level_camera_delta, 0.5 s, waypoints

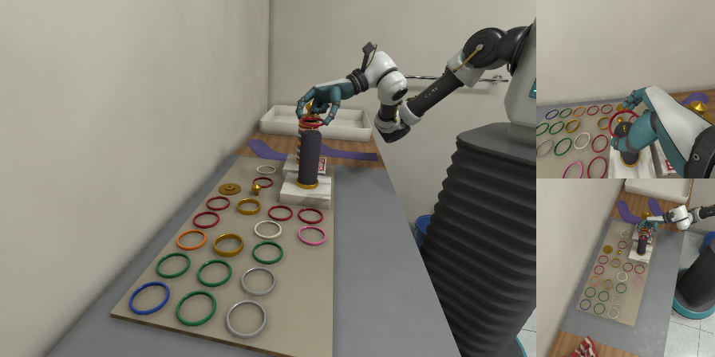R 126 183 736, -43 72 -54, -84 -10 54, 62, tips 16 7 124, 24 82 125, 6 86 125, -10 41 63, -22 39 56. Base. Camera 438, 1 45 89, 100 -2 0

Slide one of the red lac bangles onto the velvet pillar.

R499552498500500500485t499504500i500500500m500497500r500500499l500500500 B500500500
